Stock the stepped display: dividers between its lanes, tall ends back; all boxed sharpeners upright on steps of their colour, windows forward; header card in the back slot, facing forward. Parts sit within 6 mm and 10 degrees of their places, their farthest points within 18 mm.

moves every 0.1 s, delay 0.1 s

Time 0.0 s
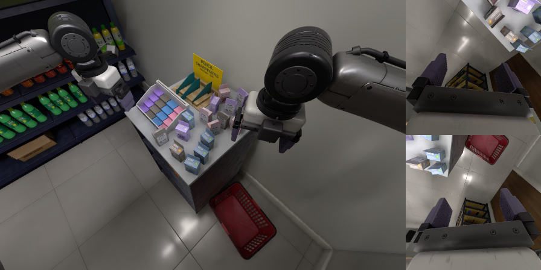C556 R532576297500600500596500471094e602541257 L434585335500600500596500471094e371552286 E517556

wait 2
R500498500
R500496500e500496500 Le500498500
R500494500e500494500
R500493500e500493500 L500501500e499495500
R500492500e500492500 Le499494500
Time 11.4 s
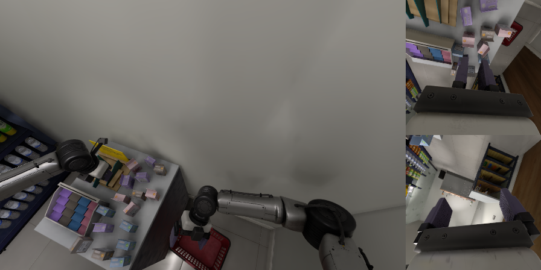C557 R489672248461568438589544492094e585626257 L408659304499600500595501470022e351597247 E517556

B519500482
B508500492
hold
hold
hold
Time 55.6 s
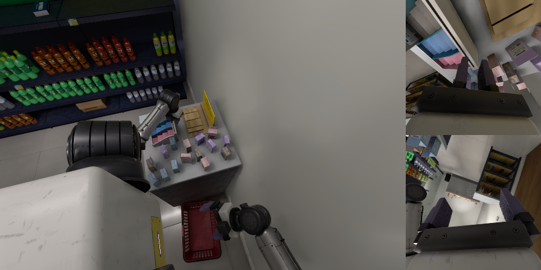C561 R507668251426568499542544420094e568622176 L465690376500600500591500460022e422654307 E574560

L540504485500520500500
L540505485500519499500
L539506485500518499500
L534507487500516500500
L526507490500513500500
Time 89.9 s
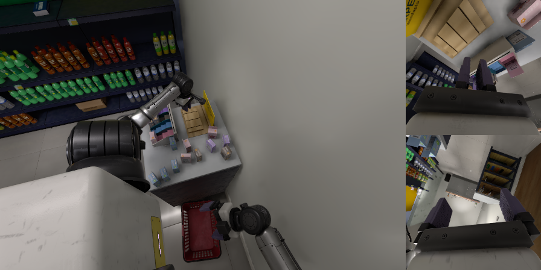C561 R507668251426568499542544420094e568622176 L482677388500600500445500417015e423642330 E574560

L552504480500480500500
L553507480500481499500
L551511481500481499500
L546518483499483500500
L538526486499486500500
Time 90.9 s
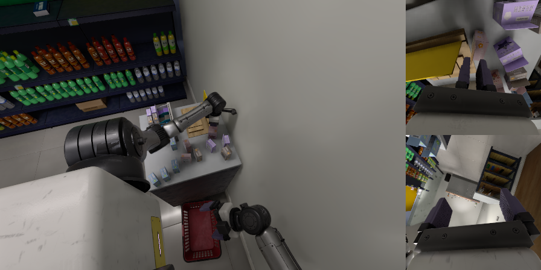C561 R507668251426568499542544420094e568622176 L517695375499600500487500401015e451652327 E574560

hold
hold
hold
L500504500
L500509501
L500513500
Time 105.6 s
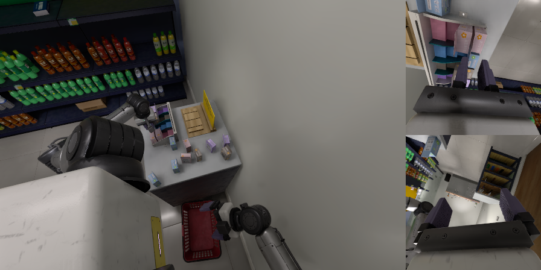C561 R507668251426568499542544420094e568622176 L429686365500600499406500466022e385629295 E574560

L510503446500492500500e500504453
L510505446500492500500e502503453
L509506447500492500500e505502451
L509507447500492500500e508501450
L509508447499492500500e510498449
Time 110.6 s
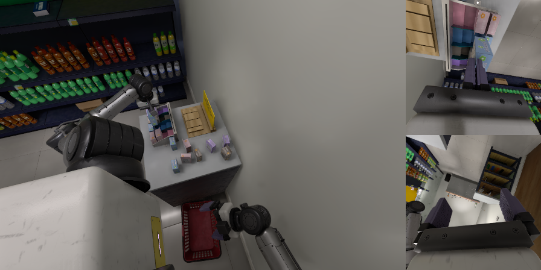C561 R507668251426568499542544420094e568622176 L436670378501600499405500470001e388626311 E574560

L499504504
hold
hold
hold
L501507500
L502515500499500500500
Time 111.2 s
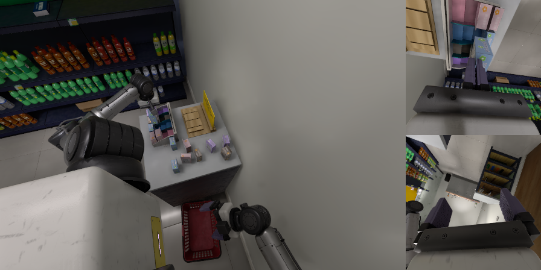C561 R507669251426568499542544420094e568622176 L436671380500600500404500471001e389626313 E574560

L502525500
L501533500
L500537500
L500537499e510514495
L498532500e509513495
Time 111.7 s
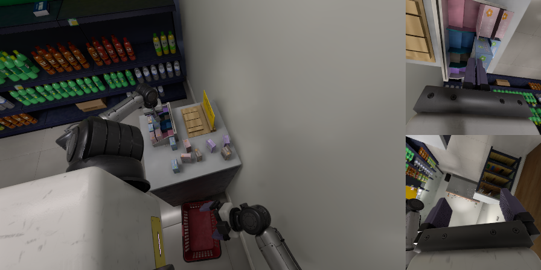C561 R507668251426568499542544420094e568622176 L437687380500600499404500471001e392630312 E574560

L498527499
L498520500
L500514500
L500510500
L500507500500500500521
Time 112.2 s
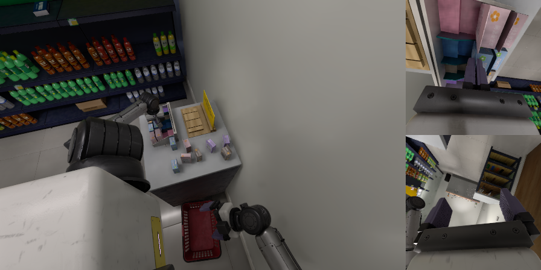C561 R507668251426568499542544420094e568622176 L436698380500600499404500471001e396634311 E574560

hold
hold
hold
hold
L500500500
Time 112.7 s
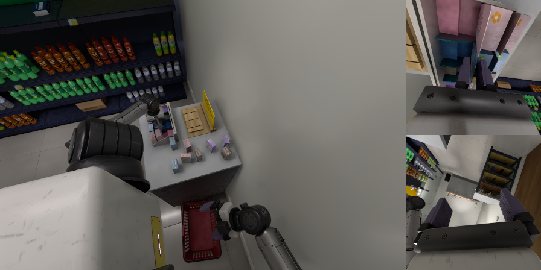C561 R507668251426568499542544420094e568622176 L436700379500600499404500471021e396635311 E574560

hold
hold
L500491500
L501480499
L505469495
L513467487e493495495
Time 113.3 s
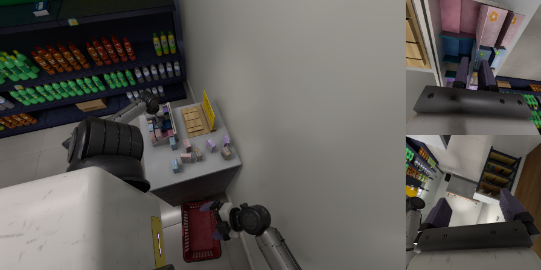C561 R507668251426568499542544420094e568622176 L436694379500600499404500471022e395633311 E574560

L525479475e499504490
L536496465e505511487
L540508462500501500500e509515486
L538513463e512517487
L532515470
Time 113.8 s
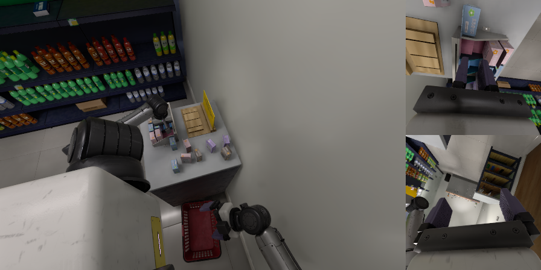C560 R499665253426568499542544420094e559619177 L443685367500600499404500472022e387633308 E574560

L524515477
L515513487
L507510493
hold
hold
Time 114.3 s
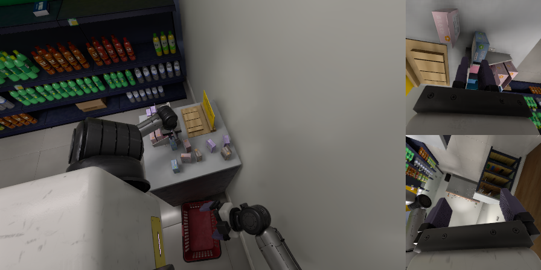C561 R507668251426568499542544420094e568622176 L461696355500600499404500472022e400642303 E574560

L500500501
hold
L500501500
L499507500501501500500
L499514500501501500497
L499520500e505506495
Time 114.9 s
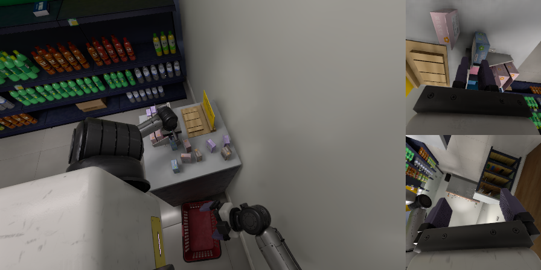C561 R507668251426568499542544420094e568622176 L461697355500600500404500473022e400642302 E574560

L500522500
L501518500
L500511501500500500497
hold
L500501500500500500497
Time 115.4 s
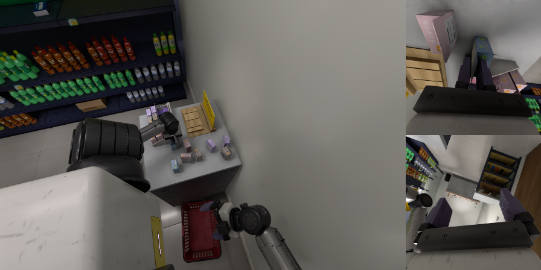C561 R507668251426568499542544420094e568622176 L461706355500600500404500473016e402644301 E574560

hold
L500500500500500499497
hold
L499500499500500500497
L500500500
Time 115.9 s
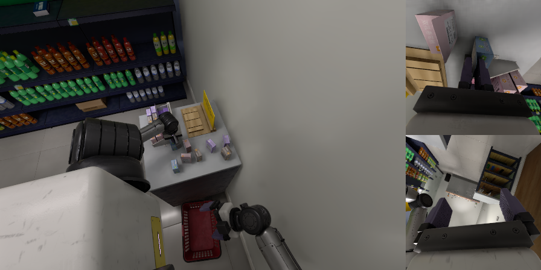C561 R507668251426568499542544420094e568622176 L461706355501600500404501473005e402644301 E574560

L500500500500500500497
L500498500
L500491500
L500480500
L500464501e492493503
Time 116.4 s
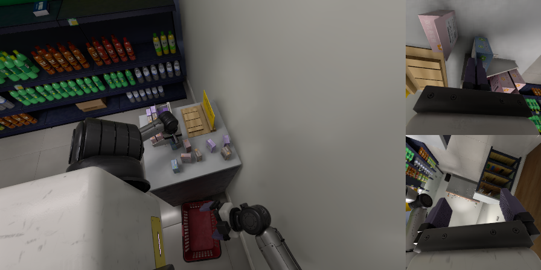C561 R507668251426568499542544420094e568622176 L461704355501600500404501473001e401644301 E574560

L500452501e491490506
L498446503e490488510
L495446508e491486514
L487454521e492485518
L480463534
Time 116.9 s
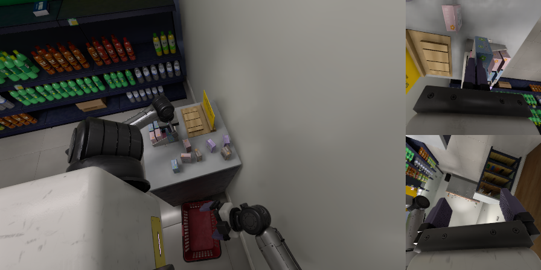C561 R507668251426568499542544420094e568622176 L460678358501600500404501473001e397638305 E574560

L475475542500499501500
L473484543
L476494538500499500500e499490515
L481501531e502495511
L489506519
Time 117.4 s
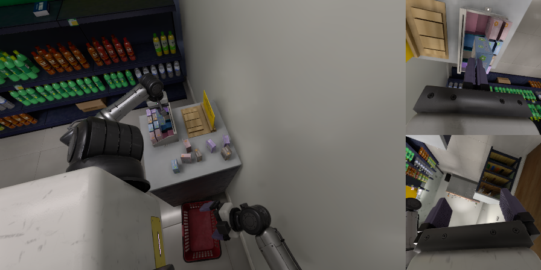C561 R507668251426568499542544420094e568622176 L447669378500600500404500472001e394630316 E574560

L494507509
L498506503
hold
hold
hold
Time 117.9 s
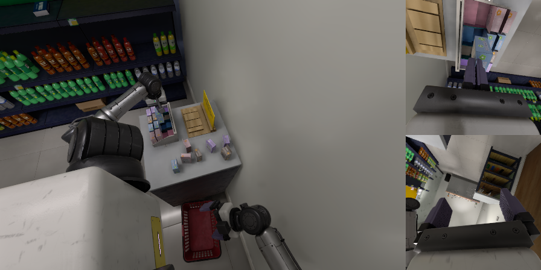C561 R507668251426568499542544420094e568622176 L444671382500600500404500472001e394629318 E574560

L501507499
L501517500
L501529500
L500536500
L499537499
L498533499
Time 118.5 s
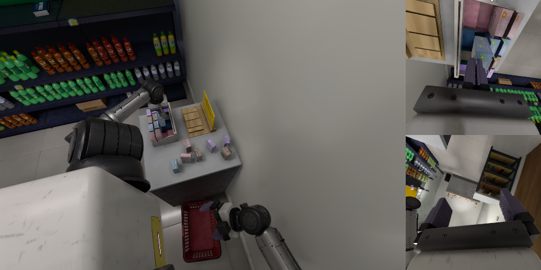C561 R507668251426568499542544420094e568622176 L445682382500600500404500472001e396632316 E574560

L499525499e507509496
L499518500500500501500e506508497
L500512500
L500507500500500500521
L500503500
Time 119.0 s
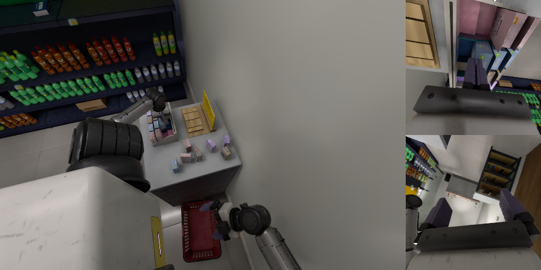C561 R507668251426568499542544420094e568622176 L444695382499600500404499472001e399636315 E574560

hold
hold
hold
hold
hold
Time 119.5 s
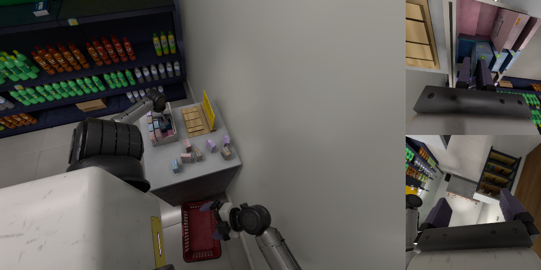C561 R507668251426568499542544420094e568622176 L444695382500600500404500472020e400636315 E574560

hold
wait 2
L500492500
L501482499
L508472497
L519468492500499500500
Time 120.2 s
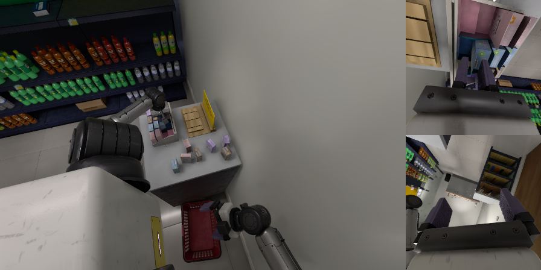C561 R507668251426568499542544420094e568622176 L445690382500600500404500472022e399635315 E574560

L533475486500498500500
L543487481500497500500e517512504
L549496478500497500500e523517503
L550500477500497500500e526518504
L549502479500497500500
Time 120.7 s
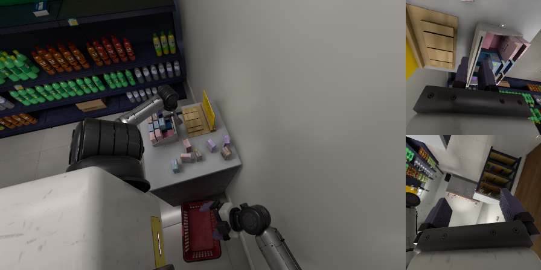C561 R507668251426568499542544420094e568622176 L462682374500600500405500468022e404638317 E574560

L549503479499497499500
L550505478499497499500
L550506478500497500500e535518502
L549506478500497500500e537518500
L549507478500497499500e538517499
